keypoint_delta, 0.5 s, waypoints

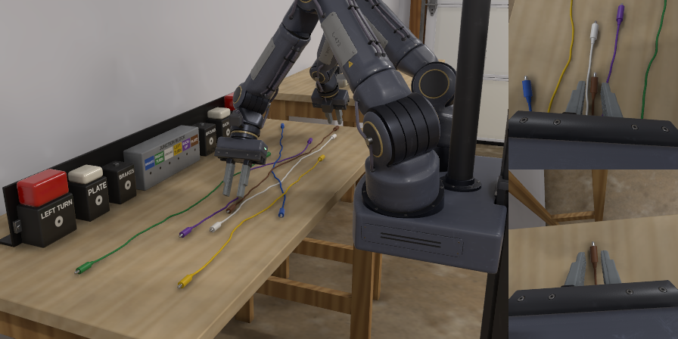R 257 491 1909, 24 84 48, 90 0 -44, 23. L -57 486 1256, -19 84 -51, -93 0 36, 23. Base. Camera 530, -1 33 95, 100 2 0

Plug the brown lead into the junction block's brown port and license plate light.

R504523506499499501499499501 L497522493501500501501501501 B500500500
